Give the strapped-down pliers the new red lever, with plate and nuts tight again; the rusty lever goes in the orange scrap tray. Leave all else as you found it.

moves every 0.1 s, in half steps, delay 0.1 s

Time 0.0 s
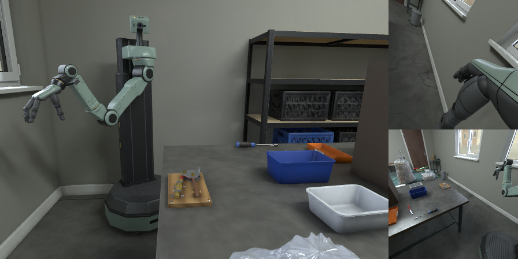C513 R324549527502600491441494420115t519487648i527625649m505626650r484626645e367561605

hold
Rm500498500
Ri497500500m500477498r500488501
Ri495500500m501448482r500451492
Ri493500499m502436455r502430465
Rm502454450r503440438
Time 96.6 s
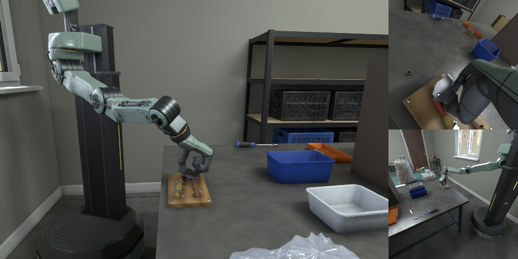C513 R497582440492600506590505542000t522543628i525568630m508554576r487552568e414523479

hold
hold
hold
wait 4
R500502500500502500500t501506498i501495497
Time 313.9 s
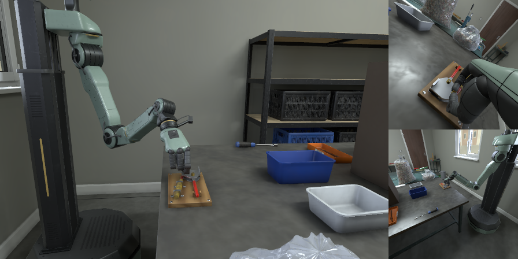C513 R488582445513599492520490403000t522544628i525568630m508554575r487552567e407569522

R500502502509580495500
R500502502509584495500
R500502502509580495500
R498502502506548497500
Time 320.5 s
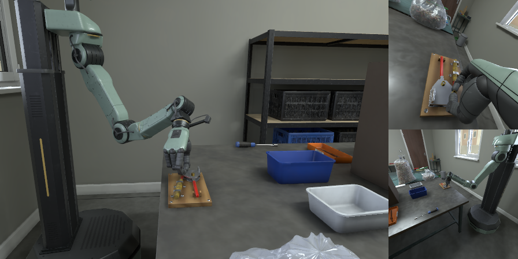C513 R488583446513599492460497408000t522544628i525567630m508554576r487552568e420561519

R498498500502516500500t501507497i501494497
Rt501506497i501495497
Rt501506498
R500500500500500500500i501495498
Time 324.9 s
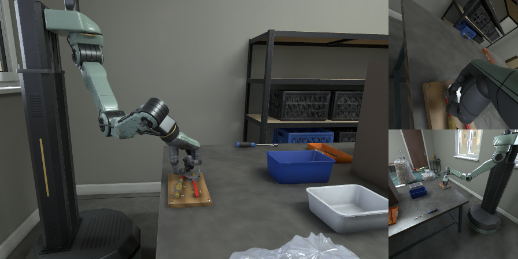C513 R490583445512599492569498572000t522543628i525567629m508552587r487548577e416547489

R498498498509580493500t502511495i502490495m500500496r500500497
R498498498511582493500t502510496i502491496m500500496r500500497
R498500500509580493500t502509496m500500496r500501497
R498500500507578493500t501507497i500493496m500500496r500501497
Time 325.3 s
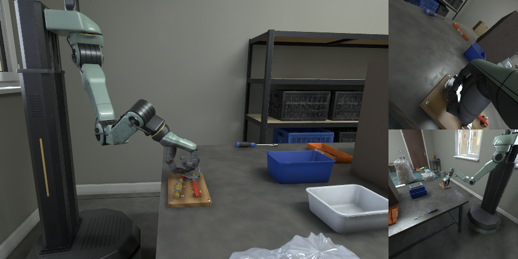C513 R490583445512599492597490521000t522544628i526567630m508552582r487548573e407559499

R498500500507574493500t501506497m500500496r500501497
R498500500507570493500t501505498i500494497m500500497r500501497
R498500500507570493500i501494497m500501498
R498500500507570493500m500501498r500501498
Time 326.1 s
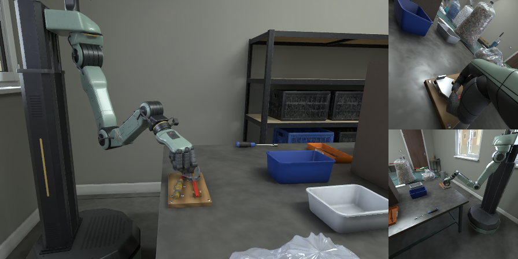C513 R489583445513599492567486427000t522544628i525568630m508554575r487552568e401570519

R498500502507568495500
R498500502507570495500i501494497
R498500502509574495500t501505498
R498500502509576495500
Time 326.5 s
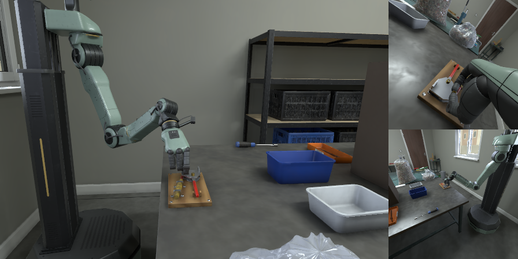C513 R488583445513599492514490401000t522543628i525568630m508554575r487552568e407569522

R498500502509578495500i501494496
R500500502509582493500
R500500502509580495500
R498498502506550497500t501506498
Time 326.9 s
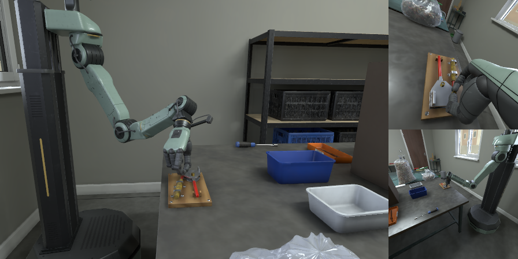C513 R488583446513599492461497408000t523543628i525567630m508554575r487552568e420562519

Rt501507498i501494497
Rt501506498i501495498
Ri501494497
R500500500500500500500t500507497
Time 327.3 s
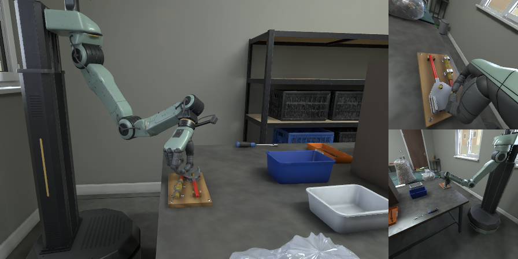C513 R488583446512599491441500419000t523543629i525567630m508554575r487552568e425557517

hold
hold
hold
R500500500500500500500
hold
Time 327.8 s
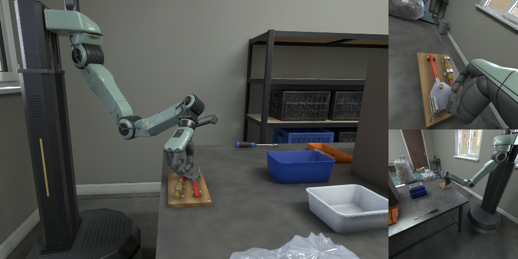C513 R488583446512599491441500419000t523543629i525567630m508554575r487552568e426557517

hold
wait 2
R498500500500496500500t501503499i501497499
R498500500500490500500t500499500i500499500
R498500500498474500500i500501500
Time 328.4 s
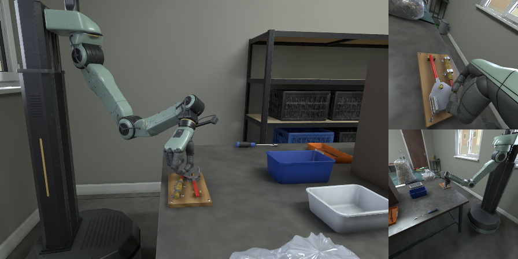C513 R488583446512599491441500419000t522543629i525567630m508554575r487552568e426557517

R500500498494454503500
R500500498493436505500t500499500i500501500
R500500498491424505500t500498500i500502500
R500500498489420505500t499496500i499503500
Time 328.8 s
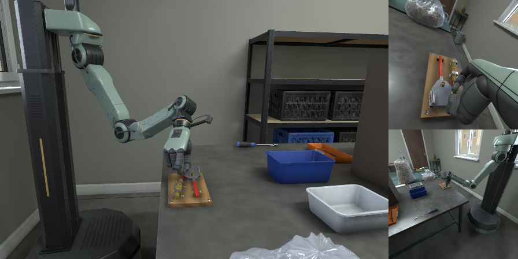C513 R488583446512599492471496405001t523541629i525569630m508554575r487552568e418563520

R500500498489424505500i499503499
R500500498491426505500t499497500
R502500498492428503500i500500499
R502500498492430503500
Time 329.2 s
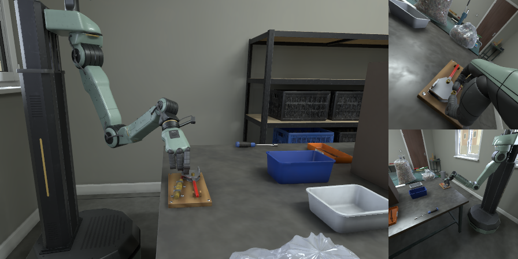C513 R488583445511599492528489405006t522538628i524572630m508554575r487552568e407569521

R502500500490432503500i500499500
R502500500490432503500
R502500500493432505500
R502500498493432505500
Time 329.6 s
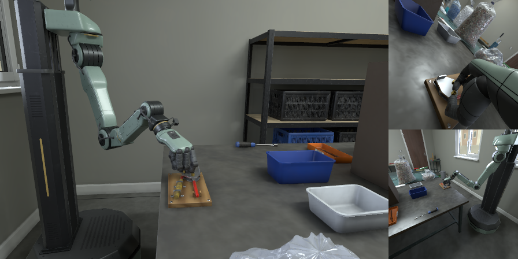C513 R489583445512599491568486428006t522538628i524572629m508554575r487552568e401570519

R502500498493430505500t500500501
R504500500493428505500
R504500500493428505500
R502500500493424505500t500500501
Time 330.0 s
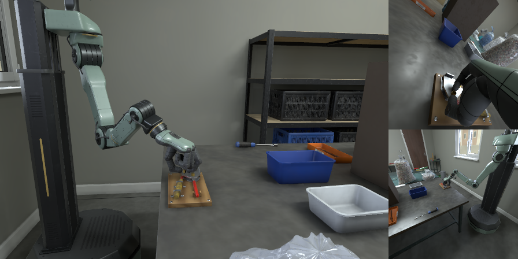C513 R489583445511599491595487473006t522538628i524571630m508554575r487552568e402567510

R502500500493420505500
R502500500491418507500
R502500500491416507500
R502500502493418507500
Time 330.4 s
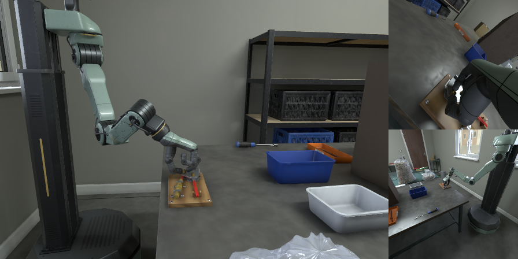C513 R490583445512599491592493538005t523539628i524571630m508554575r487552568e408558498

R502500504493430505500
R502498504495446505500
R502498502498470502500
Rt500499500
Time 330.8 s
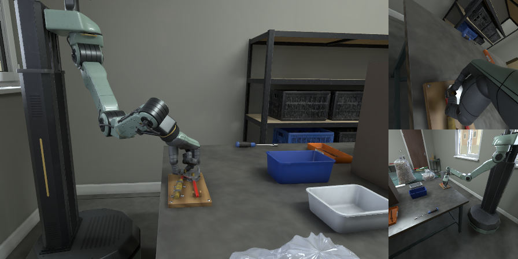C513 R490583446513599491560499580005t523539629i524571630m508554575r487552568e417546488

Rt500501500i500502501m500499506r500498505
hold
R500500500t500502500i500499501m500498513r500497511
Rt500505500i500496501m500499510
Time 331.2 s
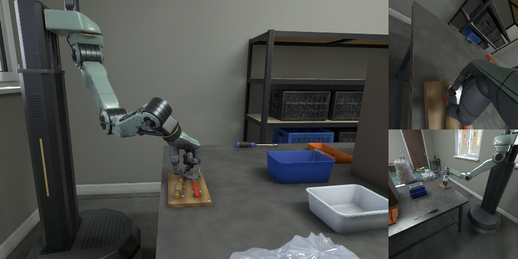C513 R490583446513599492557499582005t523539629i524573630m508553580r487550572e417544487

R500500500500502500500
R500502500500504500500t500500499i500499500
R500502500500508500500t500504497i501497497m500500499r500500499
R498502500502526500500t501509495i502492495m500500496r500500496
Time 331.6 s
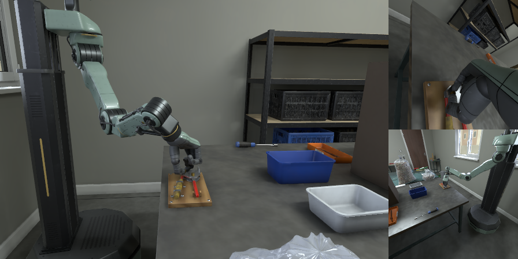C513 R490582445513599492558499581001t522541630i524570631m508552590r487548580e417545487

R498500498506546497500t501514493i502488493
R498500498507566493500t502513493i502489494m500500496r500500496
R498500500509580493500t502513493i503488493m500500496r500500497
R498498500509584493500t502513494i503487493m500500496r500500497
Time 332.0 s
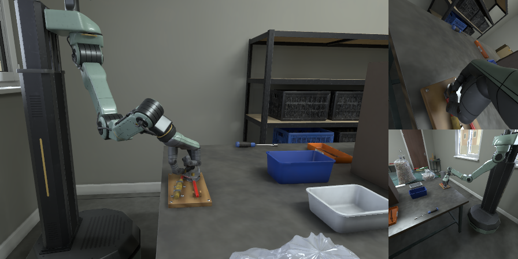C513 R490583445512599492582495558000t522544627i525568629m508552586r487549575e411553493

R498498500509580493500m500500496r500500497
R498498502509576491500t501511495i499489494m500500496r500501497
R498498502507574493500t503510496i498490495m500500496r500501497
R500498502507572493500t503509496i498491495m500500496r500501497
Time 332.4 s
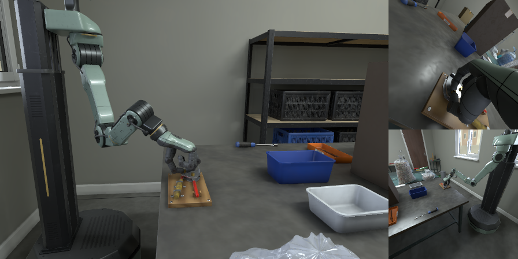C513 R489583444512599492599489506000t521545627i529567629m508552581r487549572e403564505

R500498500507570493500t503508497i501492495m500501497
R498498500507568495500t502507498i501493496r500501498
R498500500505568495500t502506498m500501499r500502499
R498502500507568495500i501494496
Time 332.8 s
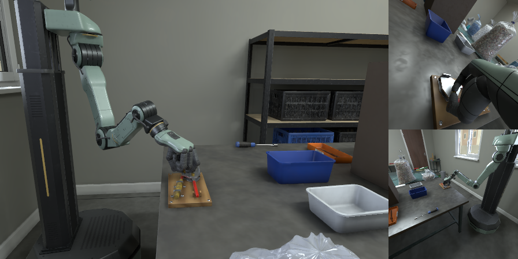C513 R489583445513599493584485448000t522544628i525568630m508553576r487550568e400569516

R498502502507568495500t501505498i501495497
R498500502507568495500
R498500502507568495500i501494497
R498500500509570495500i501493496
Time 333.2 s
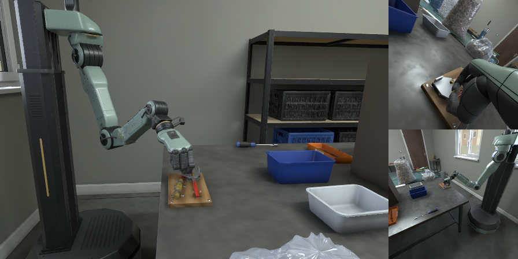C513 R488583445513599492546487412000t523544628i525568630m508554576r487552568e403570521

R498500502509574495500
R500500502509576495500
R500500502509578495500
R500500502509582495500
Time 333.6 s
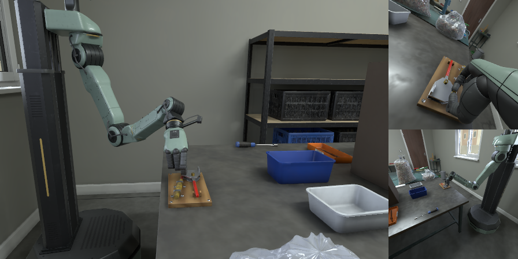C513 R488583446513599492499492400000t523544628i525568630m508554576r487552568e413566521

R500500502509580495500
R498498502506550497500
hold
hold
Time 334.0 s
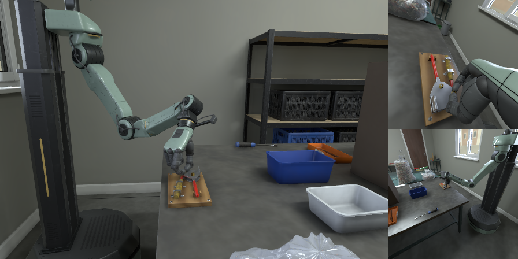C513 R488583446512599491442500419000t523543628i525567630m508554576r487552568e425558517

Rt501505498i501496498
R500498500500492500500t500502499i500498499
R498498498496472500500t500499500i500501500
R498500498494452503500
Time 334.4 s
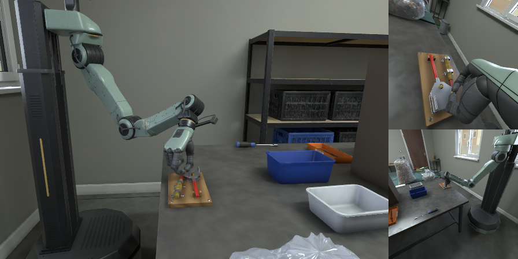C513 R488583446512599492443500418000t523543628i525568630m508554576r487552568e425557517

R500500498493434505500t500499500i500501500
R500500498491422505500i500501500
R500500498491420505500t500497500i500503500
R500500498491424505500i500503499
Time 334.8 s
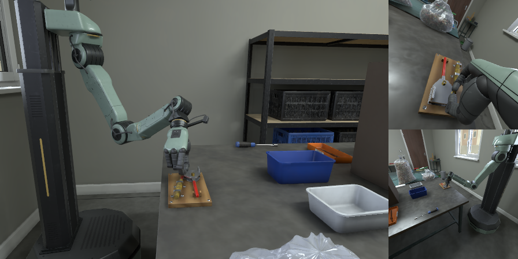C513 R488583446512599492486494401001t523541629i524570630m508554576r487552568e415565521

R502500498490426503500t499497500
R502500498490428503500t499497500
R500500498490430503500i500499500
R502500498490430503500
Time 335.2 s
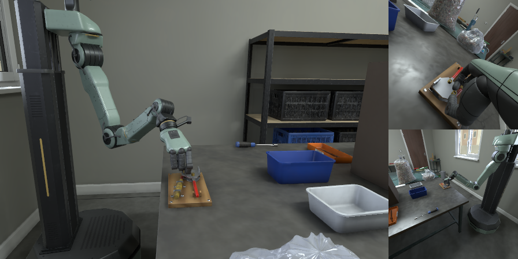C513 R489583445511599492540488409005t523539628i524572629m508554576r487552568e405570521

R502500498490430503500
R502500500493432505500
R502500500493432505500
R502500500492430503500t500500501
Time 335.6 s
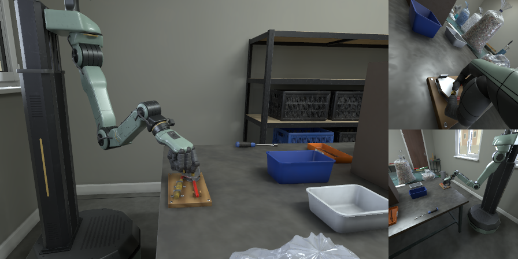C513 R489583445511599492580486442006t523537628i524571629m508554576r487552568e401570517

R502500500492428503500
R502500498491426505500t500500501
R504500498491422505500
R502500500493420505500t499500501
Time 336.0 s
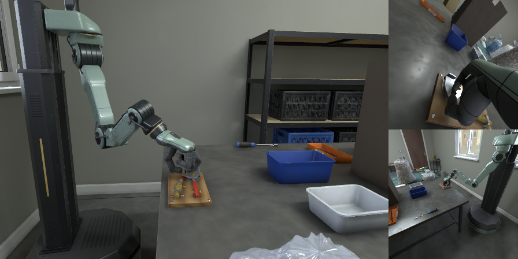C513 R489583445511599491598487486005t523538628i524571629m508554576r487552568e403565507

R502500502493418505500
R502500502491416505500
R502498502491416505500
R502498502493430505500
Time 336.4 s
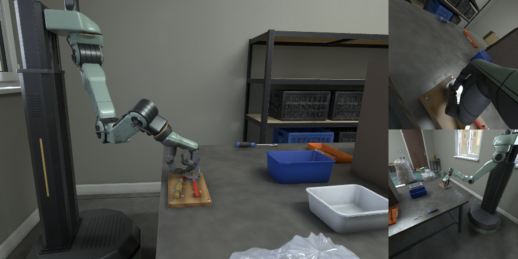C513 R490583445512599492589493545004t523540628i524571629m508554576r487552568e410555494

R502498500495446505500t500499501
R502498500496470502500t500499500
hold
Rt500501500i499502501m500499506r500498505
